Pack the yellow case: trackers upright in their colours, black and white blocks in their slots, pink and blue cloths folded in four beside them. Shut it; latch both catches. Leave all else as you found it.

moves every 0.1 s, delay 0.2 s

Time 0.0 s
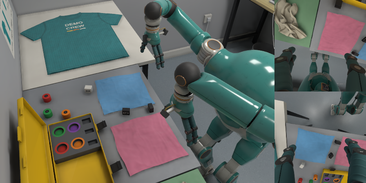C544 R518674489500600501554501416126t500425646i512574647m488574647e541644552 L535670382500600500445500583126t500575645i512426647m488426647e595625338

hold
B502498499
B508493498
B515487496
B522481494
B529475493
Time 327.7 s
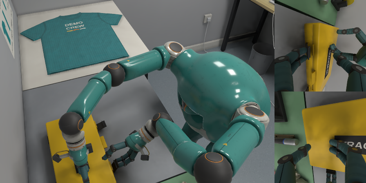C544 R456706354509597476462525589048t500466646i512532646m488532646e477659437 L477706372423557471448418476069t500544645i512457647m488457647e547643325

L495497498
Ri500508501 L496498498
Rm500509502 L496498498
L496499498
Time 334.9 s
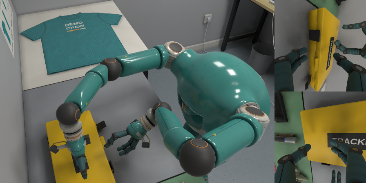C544 R452701362509597476463526589051t500466646i512533646m488536647e471656448 L478706387424557471448418476069t500544645i512457647m488457647e535641338

R487500531 L491504530e482504528
R487500530 L491504530
R487500530 L491503528
R487500530 L491504528
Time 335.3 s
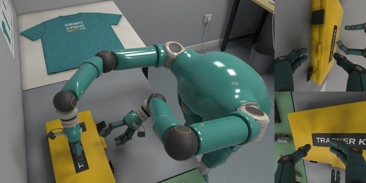C544 R447701375509597475463526589050t500466646i512533646m488534647e465657461 L474707400424557471448418476069t500544645i512457647m488457647e527643351

R488500530 L491504527
R487500531 L492505526
R487500530 L492505524e492504524
R489501527 L492505522
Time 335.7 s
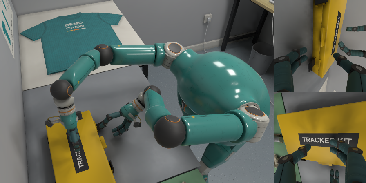C544 R441700388509597475463526589050t500466646i512533646m488533647e462657474 L470709412424558471448418476069t500544645i512457647m488457647e522647362

R491503523 L493505520
R492505518 L494505517
R494507513 L495504514
R496508509e500501510 L496503510
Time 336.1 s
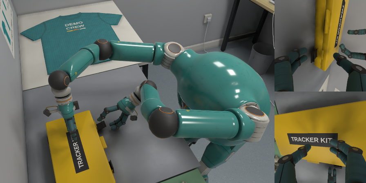C544 R437701400509596475463526589050t500466646i512533646m488533647e461658482 L467712422424558471447418476069t500544645i512457647m488457647e520649371

R498507507e499498506 L497502507
R499505504e500500503
R499504502
hold
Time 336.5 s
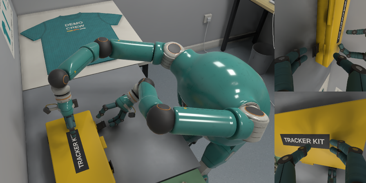C544 R435704404509597476463526589050t500466646i512533646m488533647e461658486 L466713426424558471447418476069t500544645i512457647m488457647e519650374

hold
hold
L498501499
R500501500 L496501498
R500502500 L493501497
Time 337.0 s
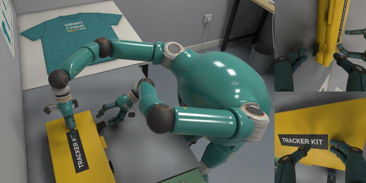C544 R435705404509597475463526589050t500466646i512533646m488533647e461659486 L466713426424558471448418476069t500544645i512457647m488457647e519650374

R500503500 L491502496
R500503500 L490502496
R500503500 L491501496
R500503500 L492500497
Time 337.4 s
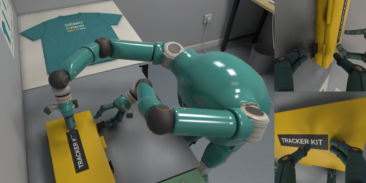C544 R435706404509597476463526589050t500466646i512533646m488533646e461659486 L462713425424558471448418476069t500544645i512457647m488457647e519651373

R500504500 L492499497
R500505500 L495497498
R500506500500500500500 L497494499
R500507499m500501501 L498492500
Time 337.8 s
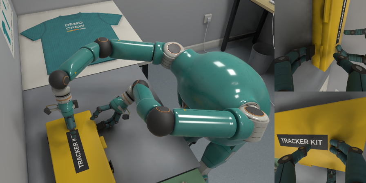C544 R435706404509597476463526589049t500466646i512532646m488532646e461659486 L459713423424558471447418476070t500544645i512457647m488457647e519651372

R500508499 L498492499
R500508499i500502501m500502502 L497492498
R500509499 L496492498
R500510499i500503501m500503502 L495493498e502492500
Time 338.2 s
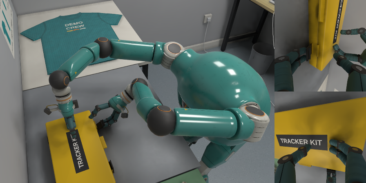C544 R435706404509597476462525589048t500466646i512532646m488531646e461659486 L458710423423558471448418476070t500544645i512457647m488457647e519650371

R500511499m500504502 L494494498
R500512499i500504501 L494495498
L495496498
Ri500505502m500505503 L494496498
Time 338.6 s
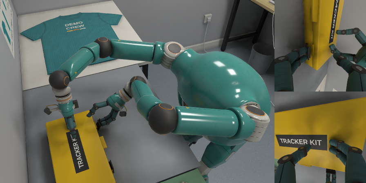C544 R435706404508597476462525589048t500466646i512531646m488531646e461659486 L456707423423557471448418476070t500544645i512457647m488457647e520647371

Rm500506503 L494497498
Ri500506502 L495498498
Rm500507503 L495499498
L495499498
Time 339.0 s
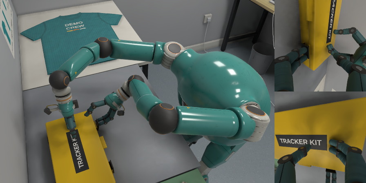C544 R435706404508597477462525589048t500466646i512531646m488531646e461659486 L454705422423558471448418476070t500544645i512457647m488457647e520647371

Ri500507502m500508503 L495500498
Ri500507501 L495500498m500501500
R500513499 L495500497i500502500
Ri500507501m500508503 L494500497i500503500m500502500
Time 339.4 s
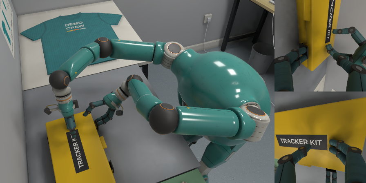C544 R435706404508597477462525589048t500466646i512532647m488531646e461659486 L453704421424558471447418476071t500544645i512455647m488455646e520647370

L494501497m500503500
Ri500507501m500509503 L494501497i500505500m500504500
Ri500507501m500509502 L494501497m500505501
L494501497i500506500
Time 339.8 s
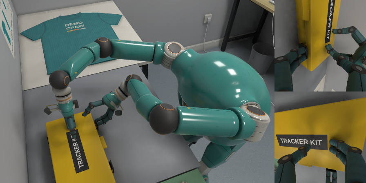C544 R435706404508597476462525589049t500466646i512532647m488532647e461659485 L453704421424558472447419476072t500544645i512454646m488454646e520647370

Rm500510502 Li500507500m500506501
hold
Li500508500m500507500
hold
Ri500507500 L493501497m500508500
Rm500510502 Li500509501
L492501496m500508501
Ri500505501 L492500496i500509501m500509501
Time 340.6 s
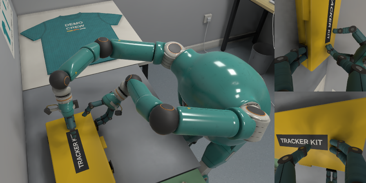C544 R435706404508597476462525589050t500466646i512534647m488532646e461659485 L453704421424559472446419476072t500544645i512455646m488455646e520647370

L491500495i500510500
Ri500504501
L491501495i500511500m500510500
Ri500503501m500511502 L491501495
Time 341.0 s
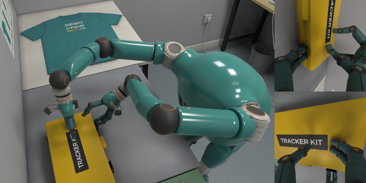C544 R434706404508597476462525589050t500466646i512535646m488532646e461659485 L452704421425559472446420476072t500544645i512455647m488455647e520647370

Li500512500m500510500
Lm500510500
Ri500502501 Li500512500m500511500
hold
Ri500501501 L491500495i500513500
R501514500 Lm500511500
R501515500m500512502
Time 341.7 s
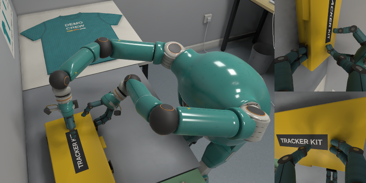C544 R434706404508597476462525589050t500466646i512535646m488532646e461659485 L452704421425560472445420476071t500544645i512455647m488456647e520647370

R502516500 L491499495i500513500m500511500
R502517500i500501501 L491499494
L490498494m500512499
Li500514499
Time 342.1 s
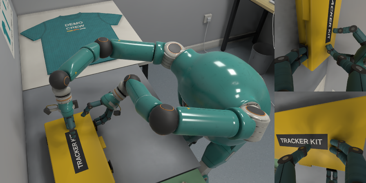C544 R434706404507597476462525589050t500466646i512534646m488532646e461659485 L451704421425560472445420476071t500544645i512456647m488456647e520647370

Rm500513503 L491498494
Li500515499
Ri500501502 L491498494
Rm500514503 Li500516499m500513499
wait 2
L491498494i500517499
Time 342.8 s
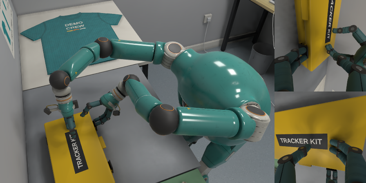C544 R434706404507597476462525589049t500466646i512533647m488532646e461659485 L451704421425560472445420476071t500544645i512455647m488456647e520647370

L490499494
Ri500502501m500515503 L489499494m500514499
Li500517499
L490499494i500518499
hold
Ri500503500m500515502
Rm500516502
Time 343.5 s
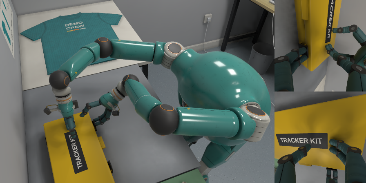C544 R434706404507597476462525589049t500466646i512532647m488532646e461659485 L450704421425560472445420476070t500544645i512456647m488457646e520647370

Ri500504500 L491499494i500518498
R501516501 L492499495
R501515501m500516503 L494499495i500519498
R501514501 L497498496
R501513501 L500498497
R501511501 L501499499
